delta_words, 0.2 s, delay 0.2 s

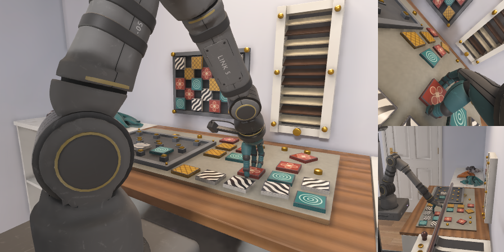R 161 246 608, 0 100 1, 55 -1 83, 51, tips 13 7 105, 18 71 105, 3 71 105. Base. Camera 270, 0 21 98, 100 1 0

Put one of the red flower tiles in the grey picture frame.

R left 13 up 37 away 15 close 15t501515499i500491499m500494499 B500500500
